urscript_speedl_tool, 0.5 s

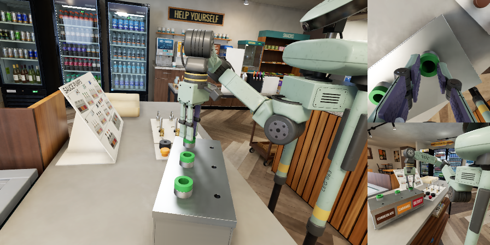R 38 227 561, 0 100 0, 65 0 76, 25. Base. Camera 397, 3 34 94, 100 -8 0

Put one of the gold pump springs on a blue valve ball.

speedl(in_tool([0.019, 0.026, -0.015, 0.00, 0.00, 0.00]), a=5)
rq_move(201)
set_base([0.000, 0.000, 0.000])
